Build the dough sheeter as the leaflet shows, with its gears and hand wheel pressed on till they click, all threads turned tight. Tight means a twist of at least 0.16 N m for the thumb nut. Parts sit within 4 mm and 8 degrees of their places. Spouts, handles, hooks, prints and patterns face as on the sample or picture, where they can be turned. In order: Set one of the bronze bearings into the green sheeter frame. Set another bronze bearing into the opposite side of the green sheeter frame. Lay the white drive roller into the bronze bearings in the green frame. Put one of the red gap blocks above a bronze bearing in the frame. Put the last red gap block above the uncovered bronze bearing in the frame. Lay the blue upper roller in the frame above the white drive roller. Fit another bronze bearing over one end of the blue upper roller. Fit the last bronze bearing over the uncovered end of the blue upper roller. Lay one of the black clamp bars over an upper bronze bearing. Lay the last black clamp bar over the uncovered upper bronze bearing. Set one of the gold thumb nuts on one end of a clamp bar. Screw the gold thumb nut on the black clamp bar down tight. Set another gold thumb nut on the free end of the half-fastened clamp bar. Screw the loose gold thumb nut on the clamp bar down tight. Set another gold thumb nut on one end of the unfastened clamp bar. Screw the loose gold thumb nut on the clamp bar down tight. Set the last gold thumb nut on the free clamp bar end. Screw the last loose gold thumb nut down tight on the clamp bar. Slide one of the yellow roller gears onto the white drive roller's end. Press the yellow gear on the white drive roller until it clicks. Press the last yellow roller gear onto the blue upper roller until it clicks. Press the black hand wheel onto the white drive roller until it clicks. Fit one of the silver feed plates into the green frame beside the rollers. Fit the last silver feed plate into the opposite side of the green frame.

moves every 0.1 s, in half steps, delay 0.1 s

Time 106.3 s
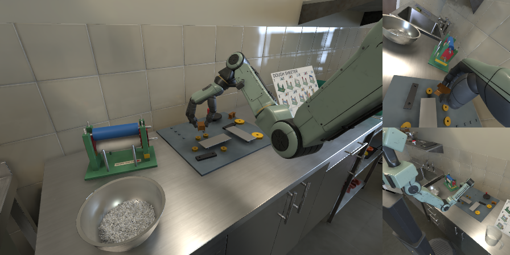C527 R508580420493600496401493493023t520535648i528577650m505577650r484573646e569562355

R387450484502488501500
R390450476502488501500t501518495i499489496
R391448467500486503500
R394446462500486503500
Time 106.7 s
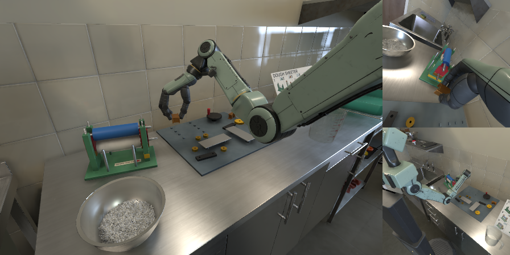C527 R483570416493600495402493482023t520535648i527577650m505577650r484573646e555554361

R398448460499488502500t501519495i500488497
R410456461499490502500t502521494i500487496m500493497
R426468463500492503500
R450492470500494503500
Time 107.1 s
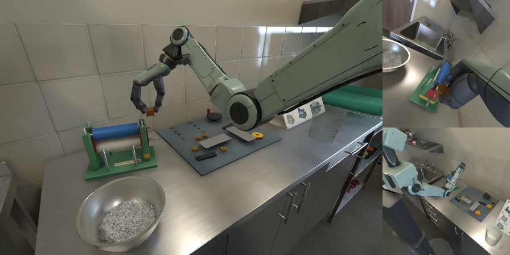C527 R461560407494600494404492474023t520535648i528577650m505577650r484573646e541545363

R475524483t502520494i499488496
R492536494
R498532499
R502518501
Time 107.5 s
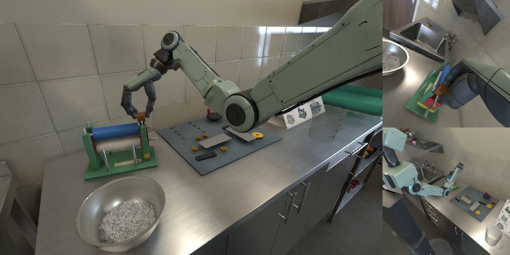C527 R456564404493600494404492472023t520535648i527577650m505577650r484572646e538545361

hold
R500498500
hold
Rt502521493i500487496
hold
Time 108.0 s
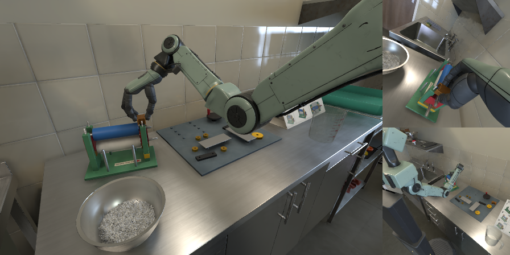C527 R456566404493600494404491472023t520535648i527577650m505577650r484572646e538546360

hold
R501498498500498500500
R500498500501498498500t502522493i499486496
R499500502502498497500
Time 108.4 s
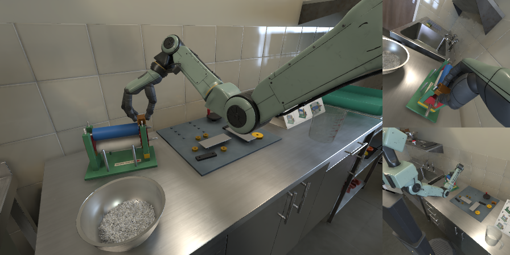C527 R456566404493600494405492471023t520535648i528577650m505577650r484572646e538546360

R499506502502496497500
R500508500
R501508498
R501506498
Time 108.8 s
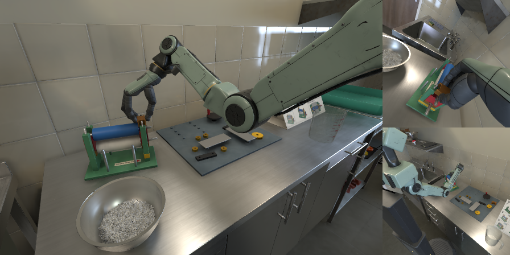C527 R455568404495600495405494469023t520535648i527577650m505577650r484572646e538545361

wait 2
Rt501520494i500487496
R500500500t500510498i500494499m500497499
Rt500499500i499500500m500500501
Ri500501500m500501500r500501500
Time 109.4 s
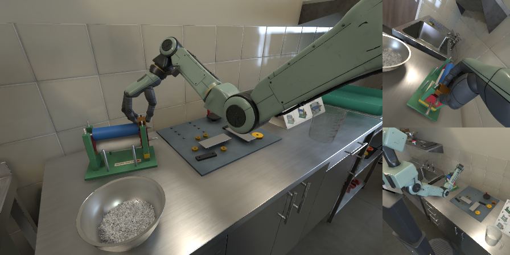C527 R456569404495600495405494469024t520534648i527577650m505577650r484572646e538546360

hold
Rt500500499i500501500m500502500r500502500
Rt500497500i500504500m500504500r500506500
Rt500496500i500506500m500505500r500511500
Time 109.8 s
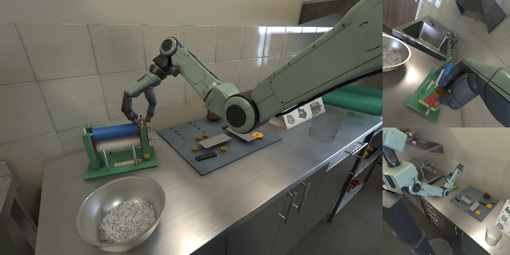C527 R455569404495600495405493469026t520533648i527578650m505578650r484573646e538546360

Ri500504500
hold
hold
hold
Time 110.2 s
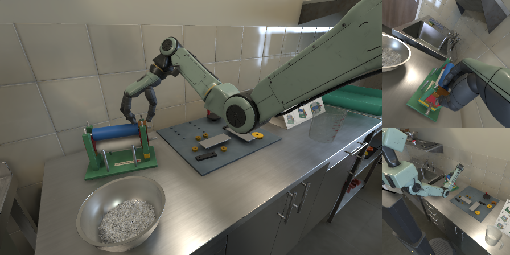C527 R455569404495600495405494469034t520530648i527583650m505583650r483584646e538546360

R500498500
R500490500
R500478500
R500460500
R504450505500502497500r500499500
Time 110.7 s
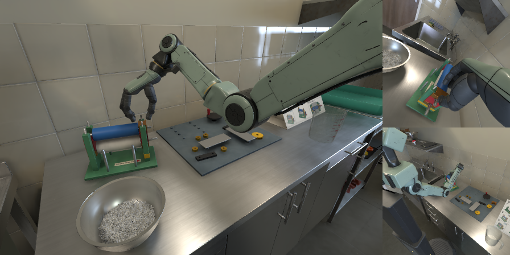C527 R455565404495600495405493469034t520530648i527583650m505583650r483584646e537545361

R513462534498512499500
R526484564497524498500
R541506588497532498500
R554516601497536498500
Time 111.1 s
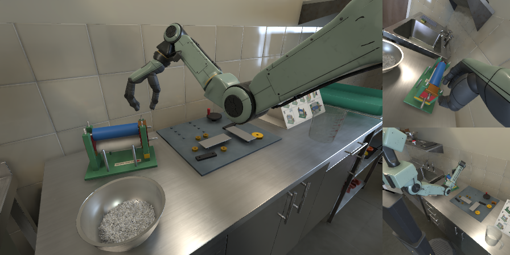C527 R459559413496600494402495482035t520529648i527583650m505583650r484584646e538541365

R560522603497538498500
R562522600498538499500
R569524597498538499500
R574524593498536499500
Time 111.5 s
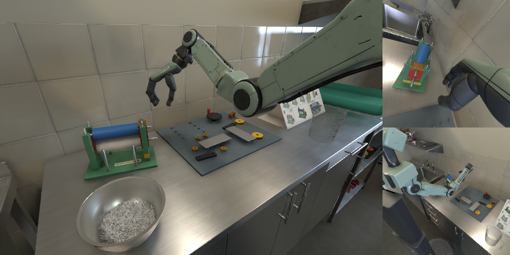C527 R473564436495600493401496510035t520529648i527583650m505583650r484583646e545540372

R577524588500536497500
R579524585500536497500
R583524583501534498500
R588522579501534498500
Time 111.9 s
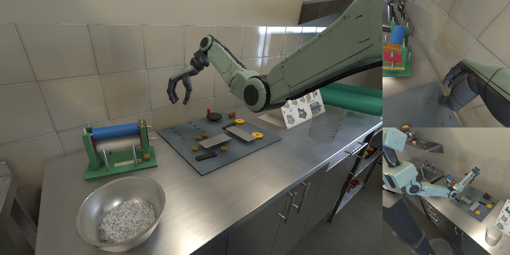C527 R490569455494600492407498537035t520529648i527583650m505583650r484583646e554539377

R592522574501534498500
R594522571501534498500
R597522568500534497500
R599522565500532497500
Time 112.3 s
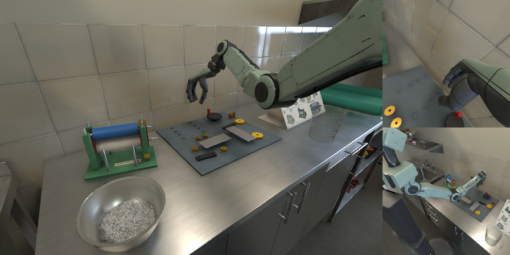C527 R511574472493600493420499560035t520529648i527583650m505583650r484583646e563539381

R602522560502532497500
R603522555502532497500
R605526549501530498500
R603532545501528498500
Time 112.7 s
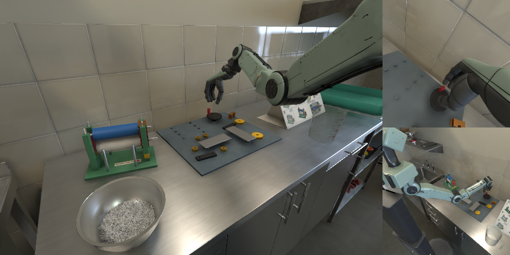C527 R533579485493600494437500577035t520529648i527583650m505583650r484583646e572537384

R597546539501526498500
R586556531504524498500
R564558520504518498500
R544554511501512498500
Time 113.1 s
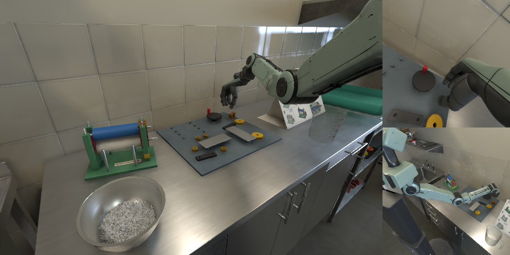C527 R554589493493600496452500588035t520529648i527583650m505583650r483583646e581537385

R527538504501506498500
R512524501501504498500
R503512500
hold
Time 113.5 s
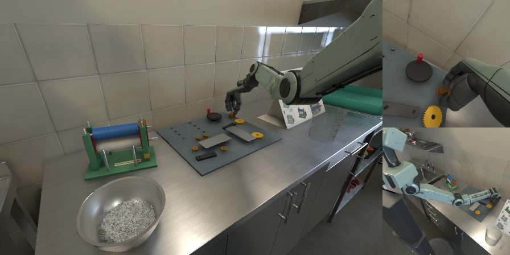C527 R559597494493600497457500590035t520529648i527583650m505583650r483583646e583538385

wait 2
R500500500
R500496500
R500488500
R506476502
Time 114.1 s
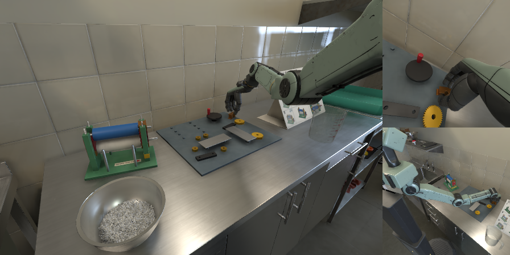C527 R559597494493600497457500590035t520529648i527583650m505583650r483583646e583538385

R513464506
R524452512
R536442518
R539442520
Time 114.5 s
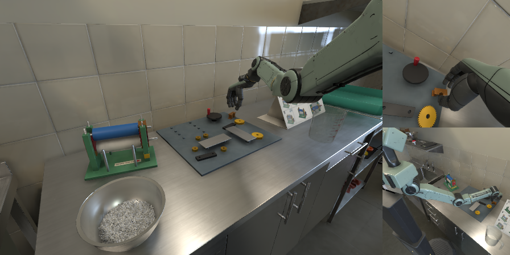C527 R562589496494600497457500590035t520529648i527583650m505583650r483583646e584536386

R533450516
R525464510
R515476506
R508488503
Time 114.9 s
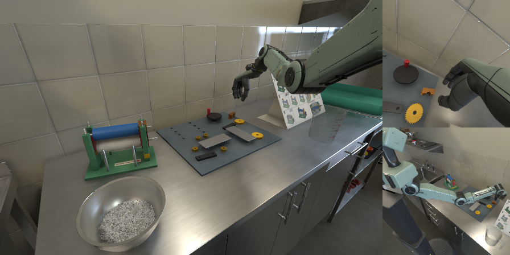C527 R569579499493600497457500590035t520529648i527583650m505583650r483583646e588530390

hold
R500500500
hold
hold
hold
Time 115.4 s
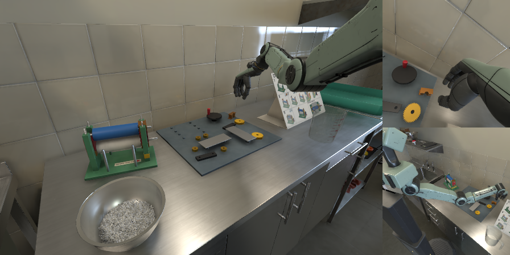C527 R570577500493600497457500590035t520529648i527583650m505583650r483583646e589529391

R496506499501496498500t500498501i500502500m500501500r500502500
R493514500505492496500
R484526498507484493500m500501500
R477538498510478492500
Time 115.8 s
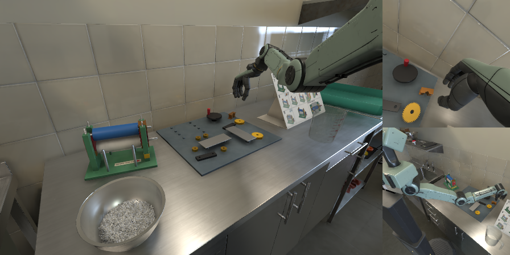C527 R569579500496600499453499588038t520528649i527585650m505584650r483585646e588530391

R470550498514470488500
R465558497516466487500
R469554495516470487500
R475544494512476489500
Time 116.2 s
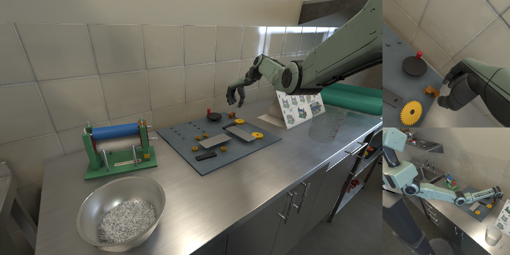C527 R563591500504600509434496575038t520527649i527585650m505584650r483585646e585532390

R483532496510484492500
R491516499508490496500
R496508499
hold
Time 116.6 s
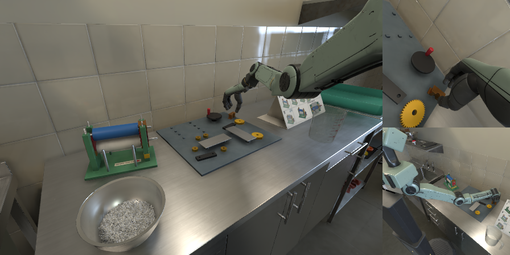C527 R560596500508598517425495566038t520527649i527585650m505584650r483585646e583534388

hold
hold
R501508498
R500516497
R498526499
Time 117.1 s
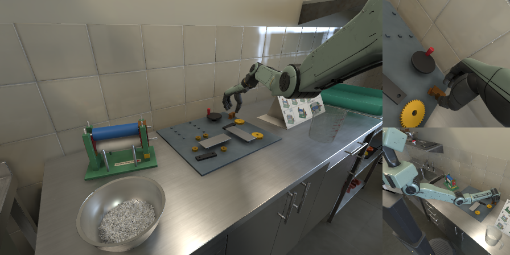C527 R560597500508598517425495566038t520527649i527585650m505584650r483585646e583534388

R498532499
R498528499
R500518500
hold
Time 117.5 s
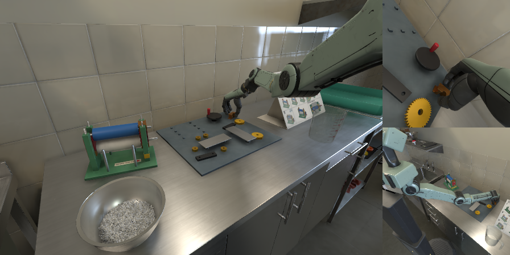C527 R559604499508598516425495566038t520527649i527585650m505584650r483585646e583533389

hold
Rt500504500i500497500m500498500r500498500
Rt500507500i500493500m500494500r500494500
Rt500510500i500490500m500491500r500491500
